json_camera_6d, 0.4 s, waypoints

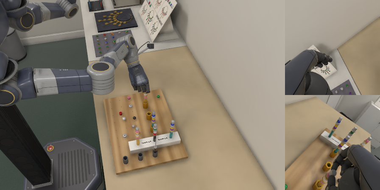R 15 -23 1132, 18 64 75, 31 68 -66, 3, tips 17 33 107, 19 58 108, 7 45 63, -10 43 57, -22 42 51. L -149 -480 1184, 1 67 74, -97 18 -15, 96, tips 15 12 123, 21 -106 124, 4 -106 125, -13 -107 122, -28 -104 102. Base. Camera 974, -1 -67 -74
{"right": {"position": [0.015, -0.023, 1.132], "rotation": [0.932, -0.355, 0.076, 0.314, 0.683, -0.660], "gripper": 0.003, "thumb": [0.017, 0.033, 0.107], "index": [0.019, 0.058, 0.108], "middle": [0.007, 0.045, 0.063], "ring": [-0.010, 0.043, 0.057], "little": [-0.022, 0.042, 0.051]}, "left": {"position": [-0.149, -0.480, 1.184], "rotation": [0.233, 0.721, -0.653, -0.972, 0.181, -0.147], "gripper": 0.096, "thumb": [0.015, 0.012, 0.123], "index": [0.021, -0.106, 0.124], "middle": [0.004, -0.106, 0.125], "ring": [-0.013, -0.107, 0.122], "little": [-0.028, -0.104, 0.102]}, "base": [0.000, 0.000, 0.000]}

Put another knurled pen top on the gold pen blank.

{"right": {"position": [0.012, -0.021, 1.134], "rotation": [0.968, 0.008, -0.251, -0.182, 0.713, -0.678], "gripper": 0.000, "thumb": [0.018, 0.038, 0.104], "index": [0.020, 0.053, 0.106], "middle": [0.007, 0.045, 0.063], "ring": [-0.010, 0.043, 0.056], "little": [-0.021, 0.042, 0.051]}, "left": {"position": [-0.148, -0.480, 1.184], "rotation": [0.233, 0.721, -0.653, -0.972, 0.181, -0.147], "gripper": 0.096, "thumb": [0.015, 0.012, 0.123], "index": [0.021, -0.106, 0.124], "middle": [0.004, -0.106, 0.125], "ring": [-0.013, -0.107, 0.122], "little": [-0.028, -0.104, 0.102]}, "base": [0.000, 0.000, 0.000]}
